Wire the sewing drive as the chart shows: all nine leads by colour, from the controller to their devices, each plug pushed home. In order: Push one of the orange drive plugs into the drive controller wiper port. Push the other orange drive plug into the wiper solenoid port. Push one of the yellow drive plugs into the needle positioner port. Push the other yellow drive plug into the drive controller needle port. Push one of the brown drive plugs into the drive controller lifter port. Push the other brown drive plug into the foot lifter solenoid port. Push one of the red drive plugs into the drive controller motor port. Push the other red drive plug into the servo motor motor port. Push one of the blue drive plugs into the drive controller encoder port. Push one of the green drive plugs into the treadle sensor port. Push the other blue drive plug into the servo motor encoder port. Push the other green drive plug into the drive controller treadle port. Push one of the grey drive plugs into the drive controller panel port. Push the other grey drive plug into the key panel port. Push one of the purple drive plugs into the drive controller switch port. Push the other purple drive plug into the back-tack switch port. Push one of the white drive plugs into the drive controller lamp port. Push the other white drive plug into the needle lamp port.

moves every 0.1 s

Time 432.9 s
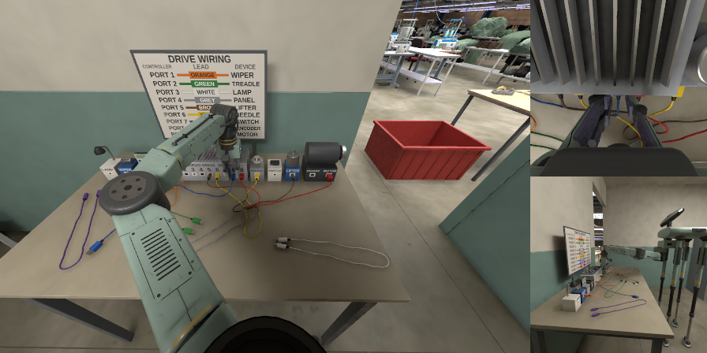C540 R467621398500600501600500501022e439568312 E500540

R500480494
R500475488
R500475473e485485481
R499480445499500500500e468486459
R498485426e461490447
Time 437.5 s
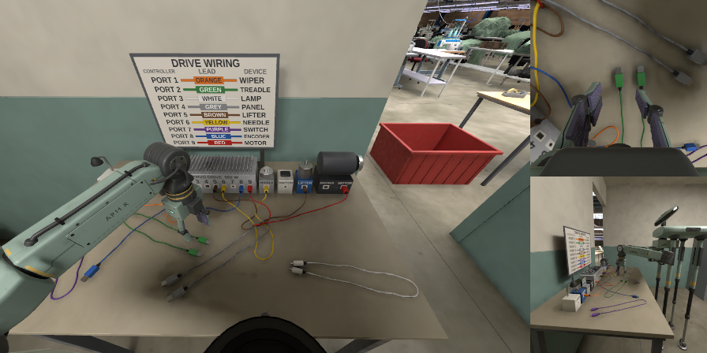C540 R448620333500600500455501411056e410572252 E500540

hold
R499500500
hold
hold
hold
R500504500499497500474
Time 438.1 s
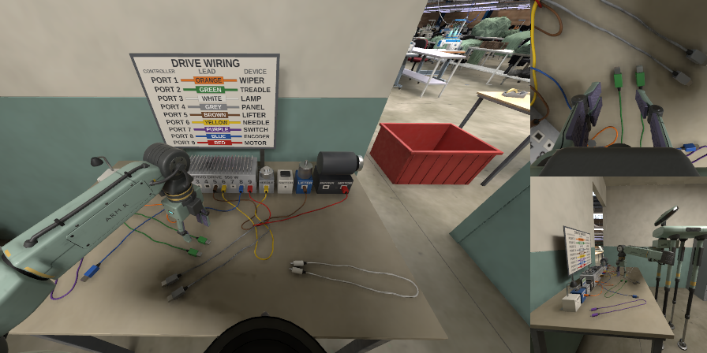C540 R448620333500600500455500411056e410572252 E500540

R499510500499495499500
R499517500499494498500
R499521500499494498500
R500519500
R500515500e499505497
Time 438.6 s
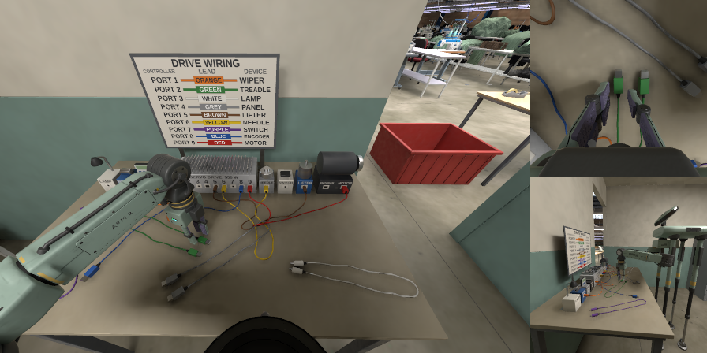C540 R447628333503600498463499407030e410577252 E500540

R500509500
R500505500
hold
hold
hold
hold
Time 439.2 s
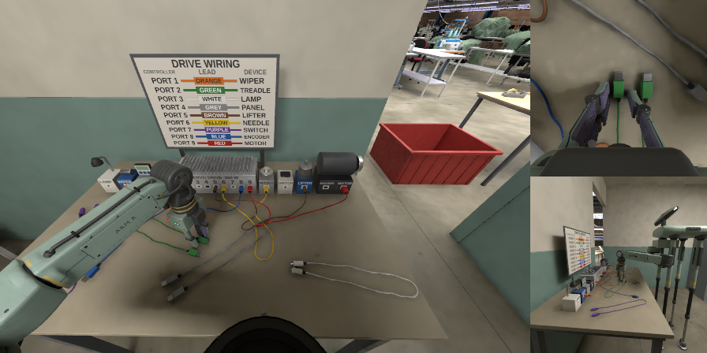C540 R447631333503600499463500407030e410578251 E500540

R500500500500500499470
hold
hold
hold
hold
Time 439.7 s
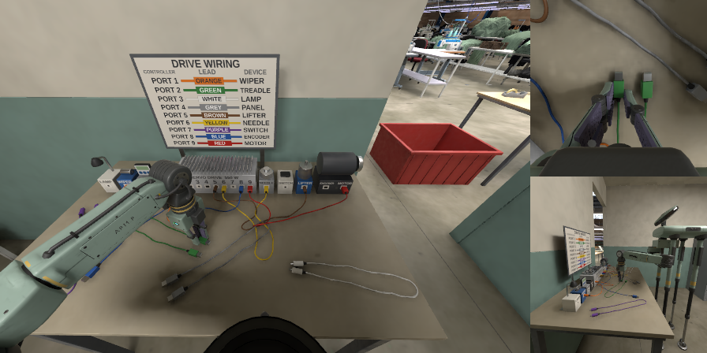C540 R447631333504600499463500407016e410578251 E500540

hold
hold
hold
hold
hold
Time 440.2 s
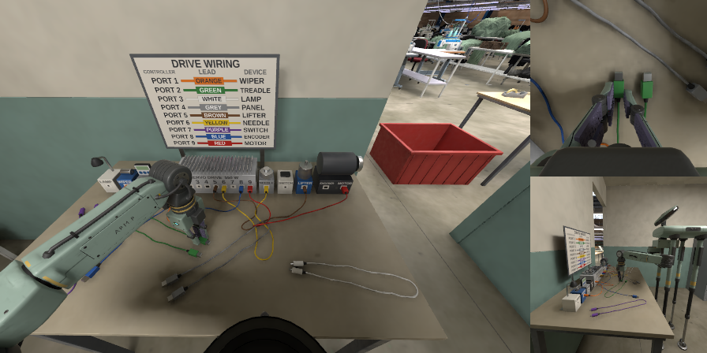C540 R447631333504600499463500407015e410578251 E500540

R499491500501500502500
R498480501501499502500
R493467504501496502500
R487461509500491502500e503475506
R478465516500480501500e504474509
